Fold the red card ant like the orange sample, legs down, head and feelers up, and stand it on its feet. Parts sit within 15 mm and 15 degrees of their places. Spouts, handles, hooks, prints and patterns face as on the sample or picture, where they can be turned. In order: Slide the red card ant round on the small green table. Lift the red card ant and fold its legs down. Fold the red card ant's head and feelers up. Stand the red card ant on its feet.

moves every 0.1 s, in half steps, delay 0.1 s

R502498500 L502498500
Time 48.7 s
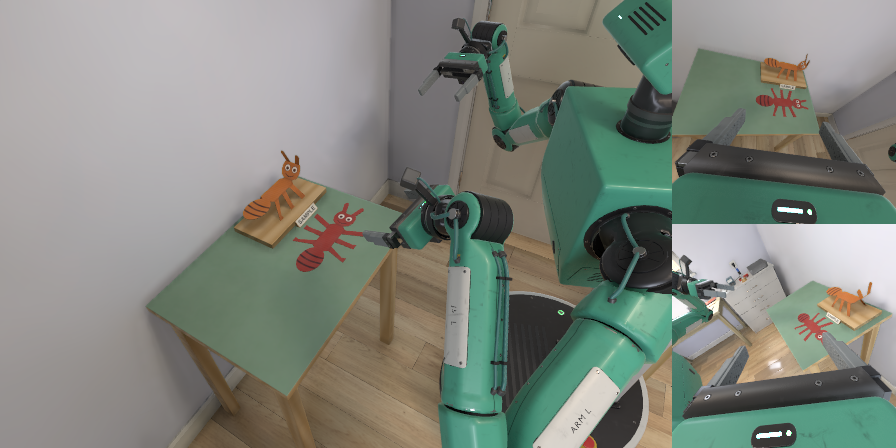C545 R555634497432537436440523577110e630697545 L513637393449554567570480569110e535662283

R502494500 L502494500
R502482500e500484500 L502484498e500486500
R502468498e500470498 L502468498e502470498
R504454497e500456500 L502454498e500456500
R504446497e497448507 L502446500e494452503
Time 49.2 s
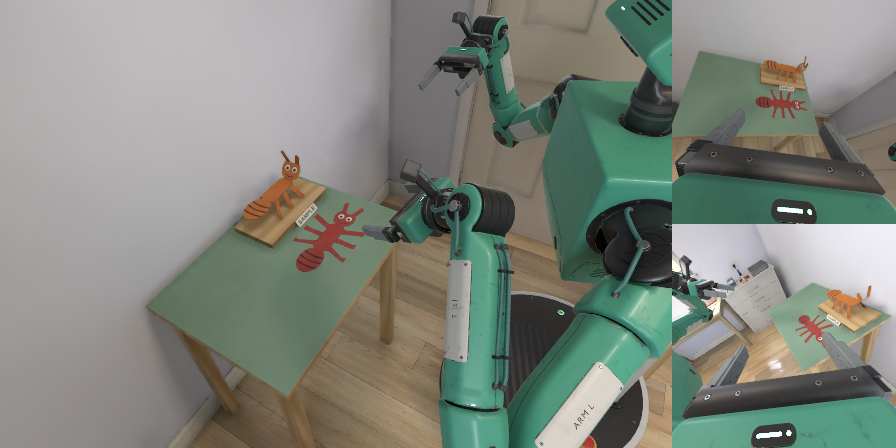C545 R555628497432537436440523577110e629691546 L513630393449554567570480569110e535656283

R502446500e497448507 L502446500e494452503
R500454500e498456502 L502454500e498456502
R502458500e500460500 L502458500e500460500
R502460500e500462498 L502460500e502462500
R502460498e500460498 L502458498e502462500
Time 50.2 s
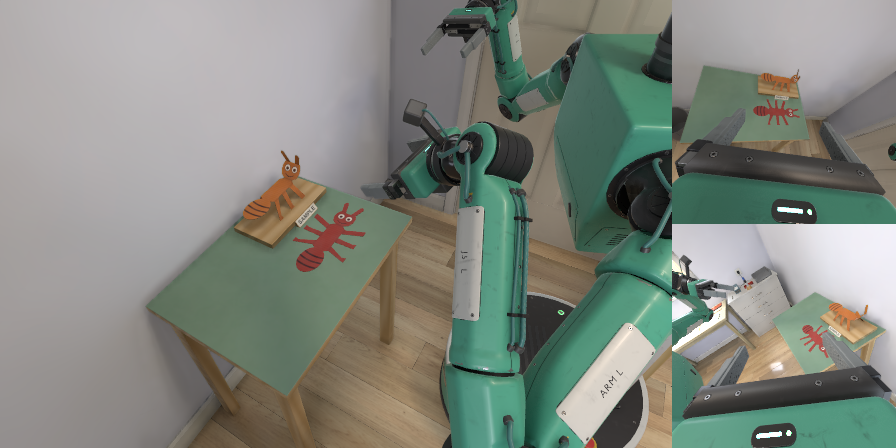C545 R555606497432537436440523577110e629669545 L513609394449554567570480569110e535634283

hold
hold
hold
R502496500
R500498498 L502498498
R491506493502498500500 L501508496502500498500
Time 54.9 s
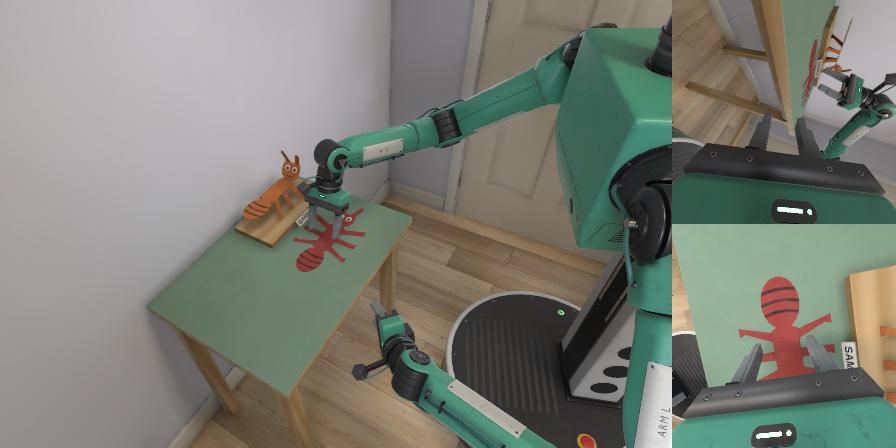C545 R476706451481594472416500554065e567668511 L508713389473537589489407536035e590676279

R502532502
R500528500
R500520500
R502512502
R502506502e503508493
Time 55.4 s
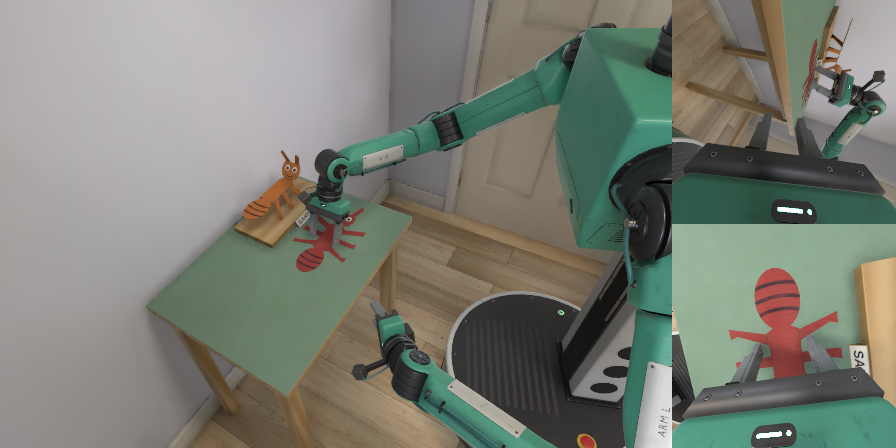C545 R476713451482594472416500554065e568669510 L508713389473537589489407536035e590676279

hold
R502500500
hold
R502500500500502500481
hold
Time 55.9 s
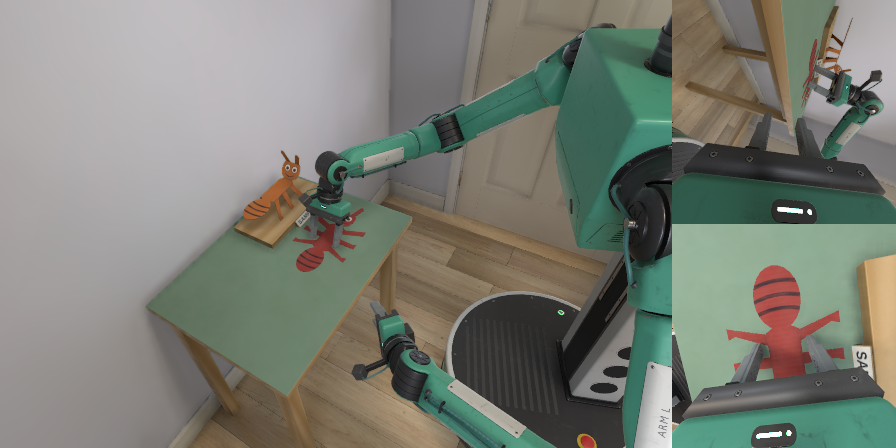C545 R476714451481594472416500554061e568670509 L508713389473537589489407536035e590677279

hold
hold
hold
R502498502500500500496
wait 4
R504498497498496500500 L500496500502496502500
R505498495498494500500 L496494501503492504500
R511498490500490500500 L492490499505486507500
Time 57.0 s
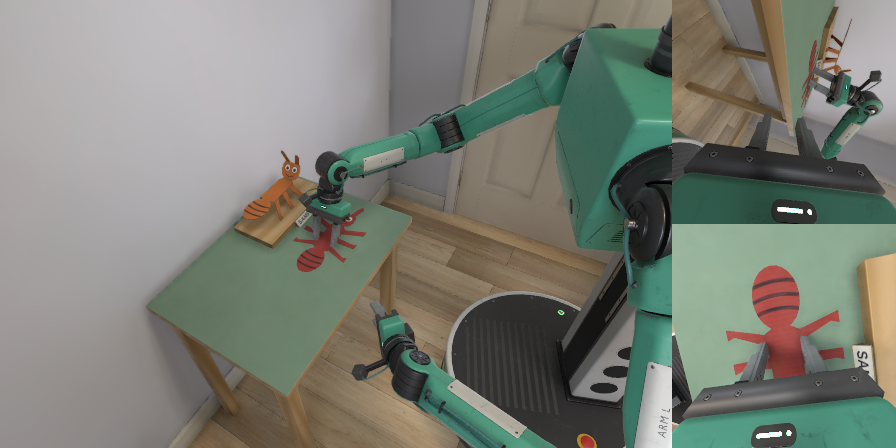C545 R476714450482594471415500553048e568670509 L508713389471536588489407535035e592677279

R514498486500486500500 L487486496506480511500
R517498479500482500500 L487482492508474513500
R521498478500480500500 L486476490511470514500
R521498478500478500500 L488474488511468516500
R521500478500478500500 L490472488511468516500
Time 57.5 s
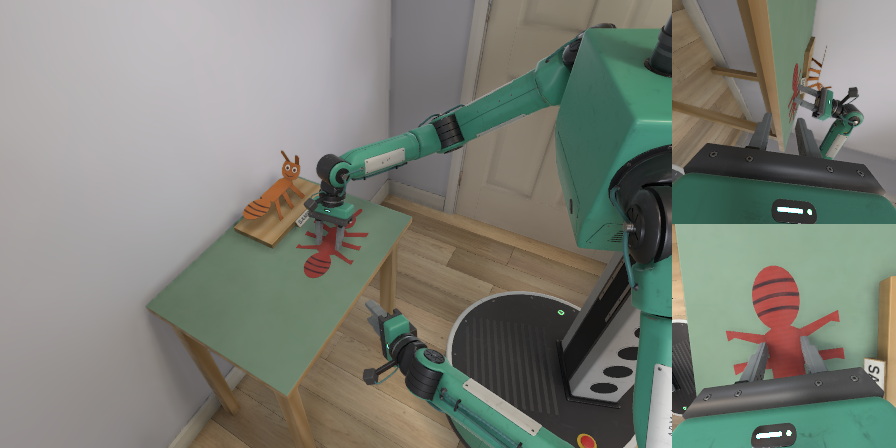C545 R480714445486594469408500540048e568670509 L504709387449526582493404526035e601680281

R520498476500480500500 L491468485511468516500
R520498476500480500500 L491468485511470516500
R521498478498478500500 L491470485511470516500
R521498478498478500500 L488476488511470516500
R521498478500478500500 L482498499508480511500
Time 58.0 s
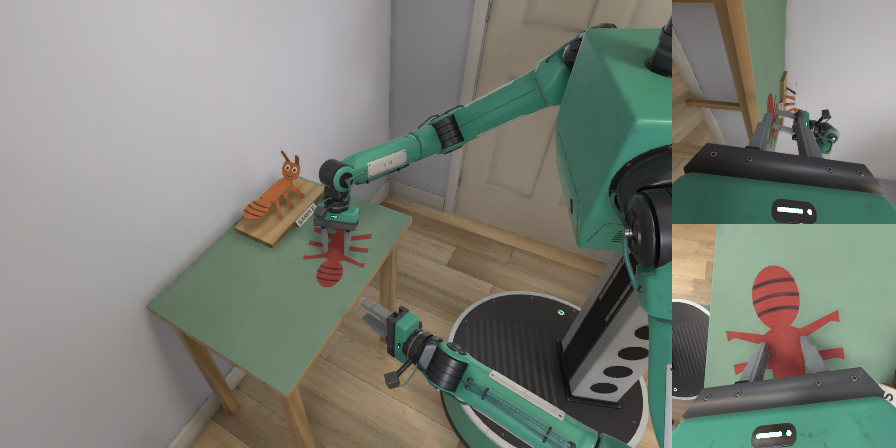C545 R485714439492594467402500521048e567670508 L501701383425510566502401516035e617689293

R520498476500478500500 L478520512503494504500
R518500477500480500500 L490526516495510495500
R520498476500480500500 L509524515492524487500
R522498476500478500500 L520520513489532484500
R520498476500478500500 L520518511489532484500
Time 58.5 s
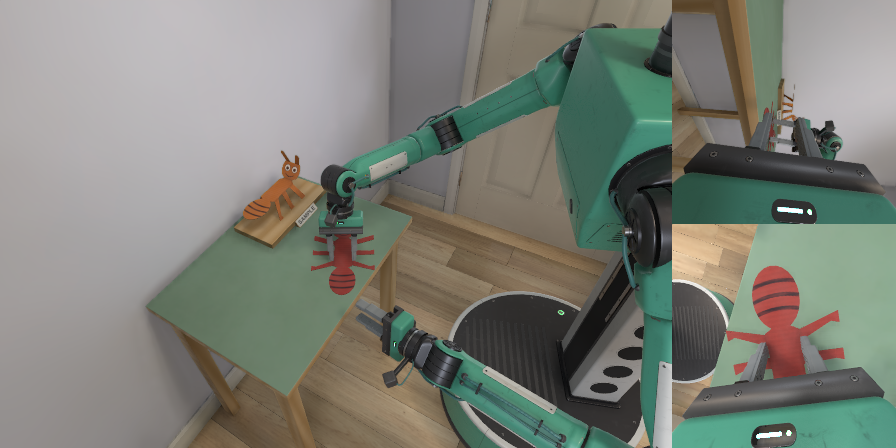C545 R490714433499594466400500502048e566669506 L499706386429512569500402517035e602682283

R519498479500480500500e495502485 L520518511489530484500
R517498483500482500500 L519516507487528484500e370392439
R517498483500484500500 L519514505488526486500e382398461
R517498483500484500500 L521514505490524488500e389404478
R516498485500484500500 L516512501492522487500e397410491
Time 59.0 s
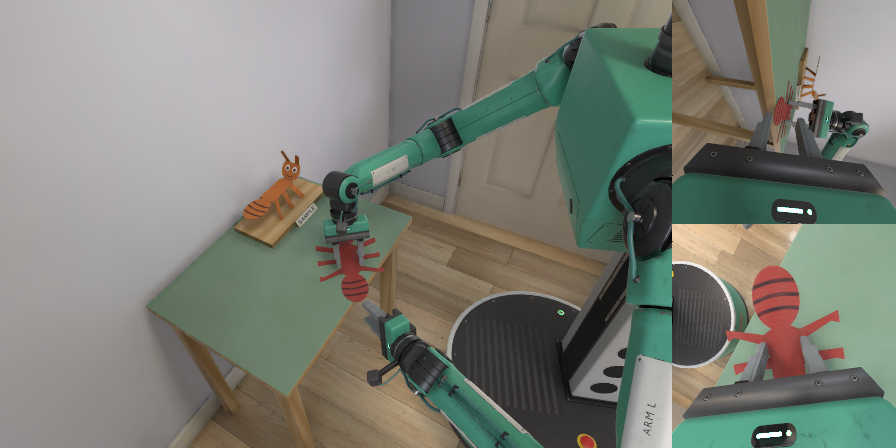C545 R494714427505594467401500485048e564670503 L504710388451527583493404527035e570655268

R516498485500484500500 L517512503492522487500
R516498485498484500500 L517510505492522487500
R514498488498488500500 L515508504492518489500
R509498492500492500500 L511506502495512493500e459464511
R506498497 L509502503497508496500e481486507
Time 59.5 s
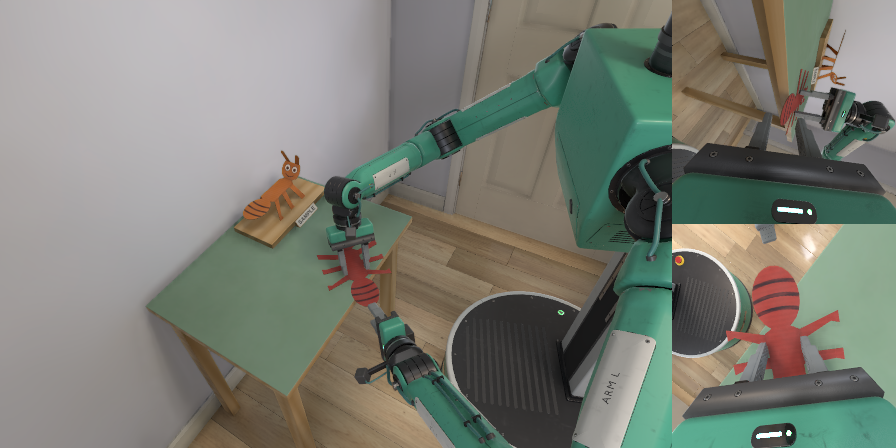C545 R497714423509594467404500472048e563669501 L507713389471536588489407535035e553639270

L507500503e490494504
Le494498503
hold
hold
hold
hold
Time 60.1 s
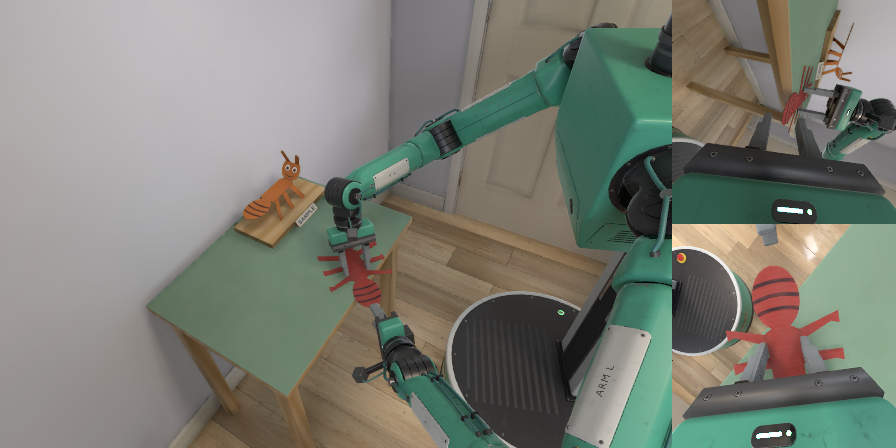C545 R497714423509594468404500471048e563669501 L508714389473537589489407535035e552638270

R502496500500500500513 L501498506502500502500
R502492500500502500500 L500498510504500501500
R500484500498508500500 L499502516511500504500
R498474502496516501500 L496502525517500505496
R498454500494534503500 L495504531521500507500
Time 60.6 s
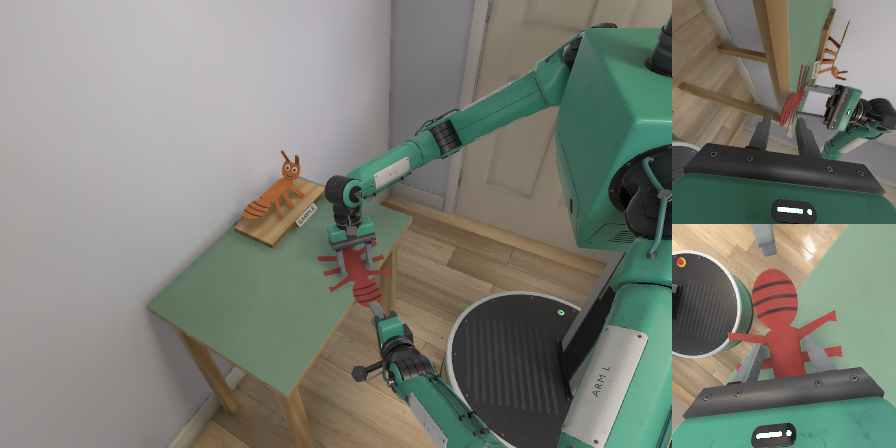C545 R497711423507594466403499477061e564669502 L507714392472530591491404528034e552643272

R494432499492550503495 L493502534524498508494
R490414500490562504500e514510514 L495504533524498508500
R486402500489570506490e513510508 L495504533524500508500e486540537
R482398501487574506500e508506501 L495504531522500509500
R478400504487576506486e499502492 L494502527519500507500
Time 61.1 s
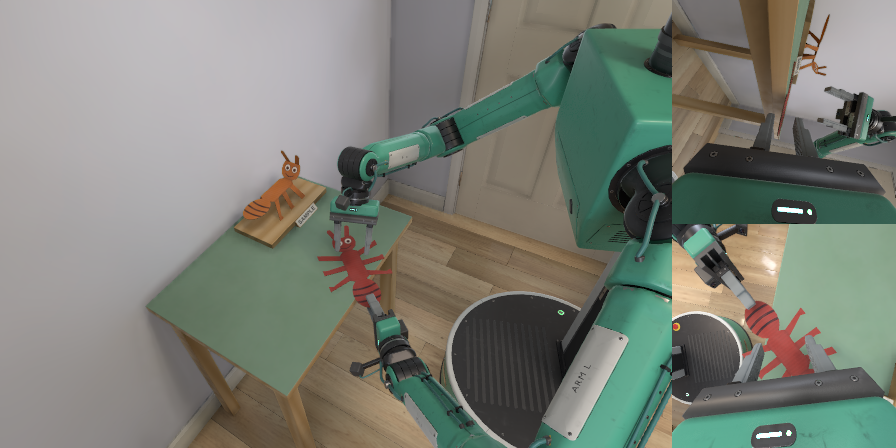C545 R494689423482590460406496533055e567671505 L505715401471507595498400507028e550653281

R479402506489576506500e491500481 L497502519513500504500
R477402506488574504495e481496473 L498500511509500503472
R477408506488568504500e477492469 L501498506
R481424507490558504495e471480483
R487444506492542503500e470466503
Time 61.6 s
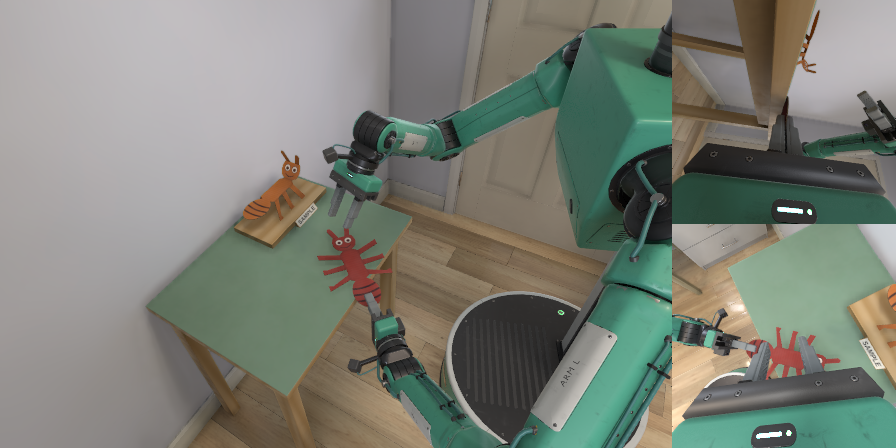C545 R487663424454585473447499585037e562669500 L505716404471500596500400500001e549657284

R493466505496526503500e476464516
R497484505498512502500e488478512
Re495492505
hold
hold
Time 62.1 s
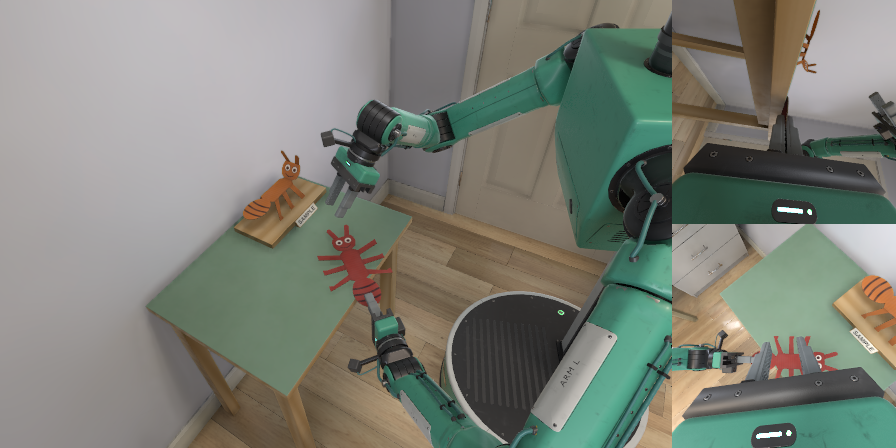C545 R486661425451584475454500589037e559664502 L505716404471500596500400500000e549657284

L502486500499500504500
L502472502497500509500
L500452502493498521500
L498438502488498536500
L494430501482496552500
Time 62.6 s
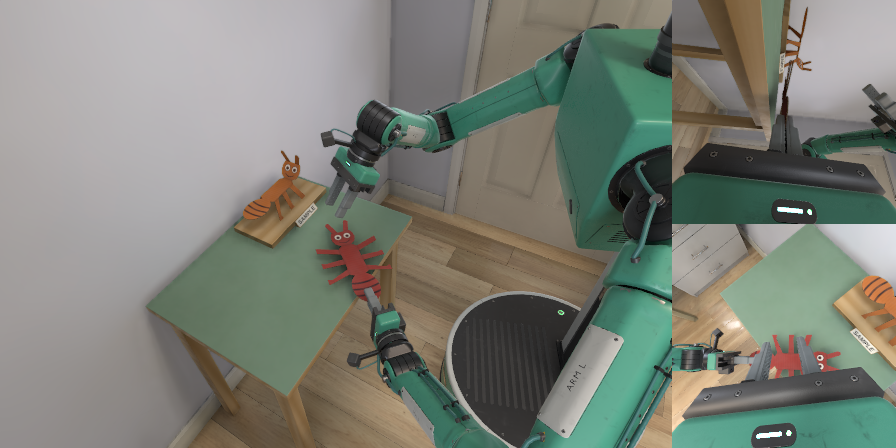C545 R486661425451584475454500589037e559664502 L504706404469500595520402507000e551655280

L490432504478494564500e519492481
L487444504475492571500e522504486
L483456505474492573500
L482468503471492572500
L481474505470490574500
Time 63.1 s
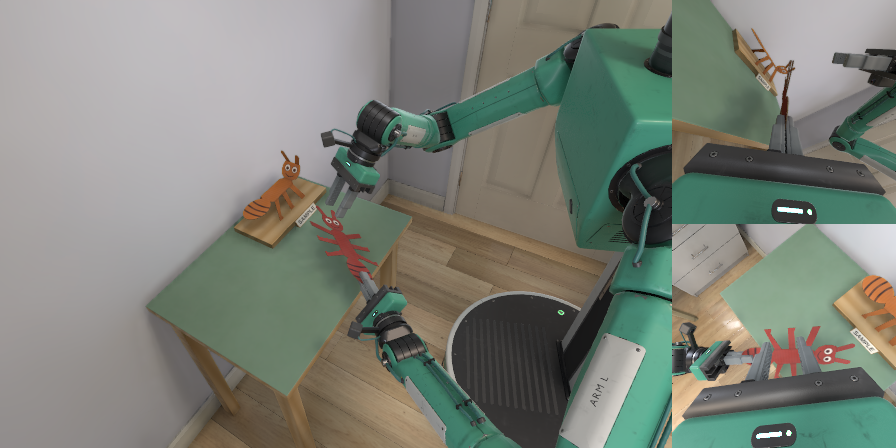C545 R486661425451584475454500589037e559664502 L500694404463500593569433528000e558657276

L483482505470490574500
L485488505469490572500
L484492503467492572500e544552521
L487494504467494570500e545554525
L490496502468494564500e538544522
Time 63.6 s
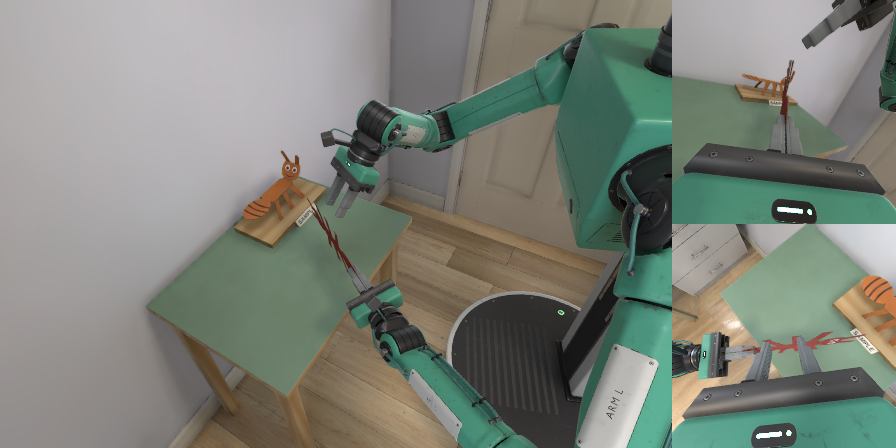C545 R486661425451584475454500589037e559664502 L495692405456500590590499544000e569669280

L494496503473496555500e527534518
L498498502480498540500
L502498502488498524500
hold
Le503506506
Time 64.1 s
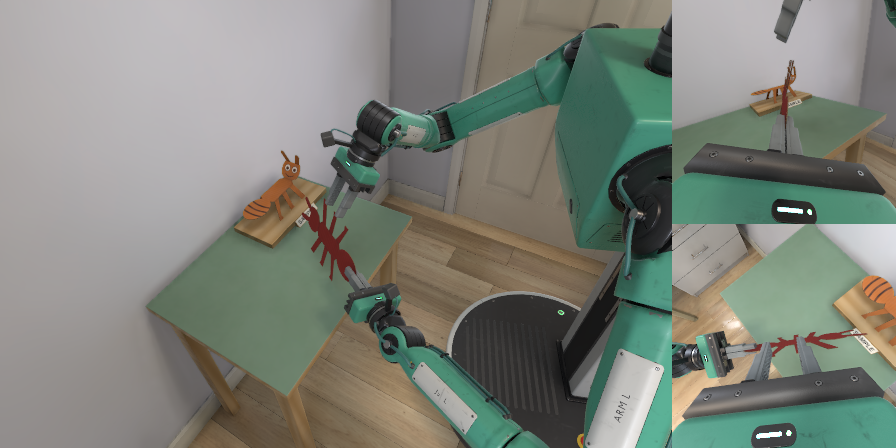C545 R486661425451584475454500589037e559664502 L494692405454500589583534543000e574674283

L502498502500500500500
hold
hold
L507510507
L517522515e515524520
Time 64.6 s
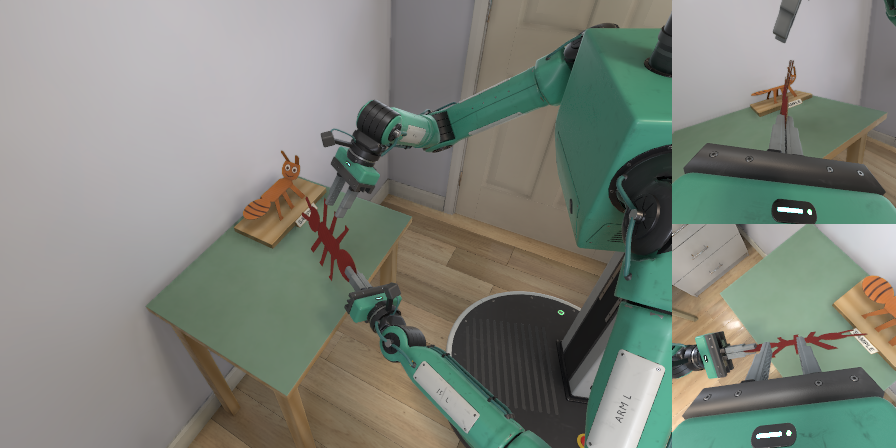C545 R486661425451584475454500589037e559664502 L495692405454500589583534543000e575675283

L531526529e529536530
L543524539502500500500e534538533
L548522543506500489500e528534532
L543522539513500471500e521526527
L529518530525502453500
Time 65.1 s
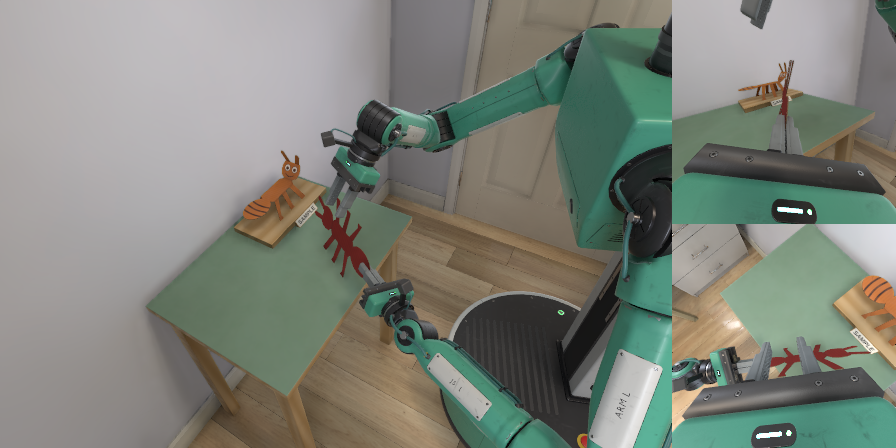C545 R486661425451584475454500589037e559664502 L505699414454500589586524545000e583684291

L517516519533502440500
L508516513534502434500
L508516511535500429500
L503518508535500429500
L503520506535500431500
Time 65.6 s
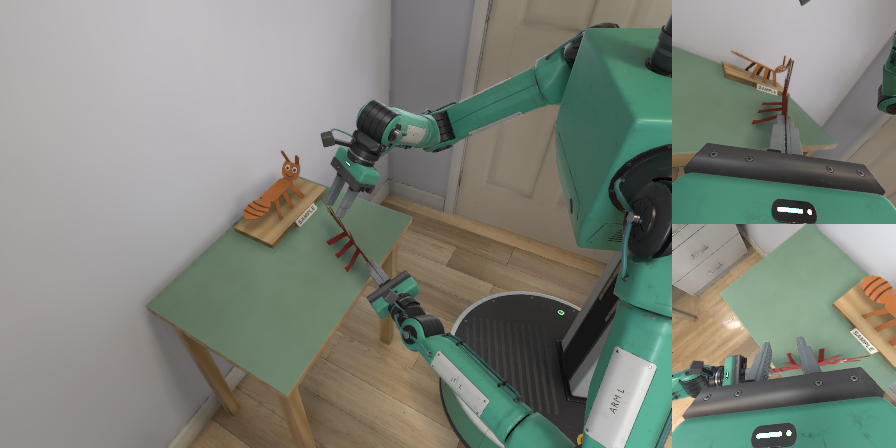C545 R486661425451584475454500589037e559664502 L507704418454500589580457542000e582685293

L501522504535502431500
L501524504535502431500
R503498504 L501522504531500440500
R508498509 L502520502526500447500
R513500516 L502514502518500463500
